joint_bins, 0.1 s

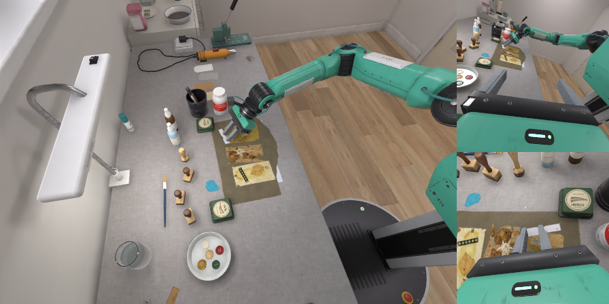R joints 21 71 -28 102 -114 49 9, 625 -486 31, 62 15 -77, 23 -97 0, 24. L joints 38 34 -27 103 120 -76 136, 528 88 205, -22 -96 -18, -96 18 21, 110. Torso joints 522. Camera 681 -1 706, -6 -52 -85, -99 16 -3

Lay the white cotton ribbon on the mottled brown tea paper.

129 126 127 127 127 129 127 55 128 128 128 128 128 128 128 255 128
